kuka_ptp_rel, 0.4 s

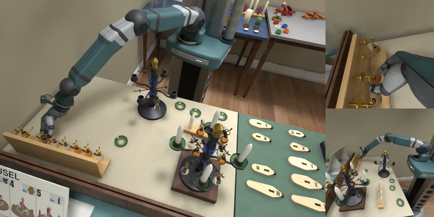R joints 20 73 52 17 98, 825 -250 67, 72 37 -58, -1 -84 -54, 23, tips 15 20 125, 15 73 125, 7 43 74. Torso joints 651. Base. Camera 1024 338 785, -62 -29 -73, -49 87 8

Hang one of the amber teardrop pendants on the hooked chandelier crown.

GRIP(13.0)
SET_thumb({thumb_x 0.0, thumb_y 7.8, thumb_z 0.0})
SET_index({index_x 0.1, index_y -7.9, index_z 0.1})
